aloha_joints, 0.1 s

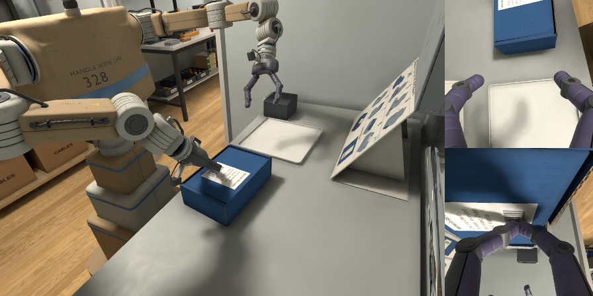R joints 86 31 -97 87 -43 10 -21, 473 -78 85, 13 61 -78, -98 20 -1, 0, tips 0 -6 144, 0 3 146. L joints 95 26 -85 54 -73 29 107, 537 159 187, 9 -62 -78, -95 19 -26, 84, tips 0 50 146, 0 -50 147. Torso joints 462. Base. Camera 780 -576 525, -40 74 -54, 90 43 -8
[1.657, 0.462, -1.476, 0.941, -1.265, 0.503, 1.871, 0.67, 0.000, 0.050, 0.146, 0.000, -0.050, 0.147, 1.501, 0.546, -1.700, 1.527, -0.751, 0.170, -0.361, 0.00, 0.000, -0.006, 0.144, 0.000, 0.003, 0.146, 0.462, 0.000, 0.000, 0.000]

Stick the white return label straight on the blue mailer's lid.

[1.657, 0.465, -1.471, 0.949, -1.267, 0.498, 1.876, 0.67, 0.000, 0.051, 0.146, 0.000, -0.051, 0.147, 1.493, 0.540, -1.707, 1.518, -0.753, 0.169, -0.363, 0.00, 0.000, 0.017, 0.131, 0.000, -0.032, 0.121, 0.462, 0.000, 0.000, 0.000]
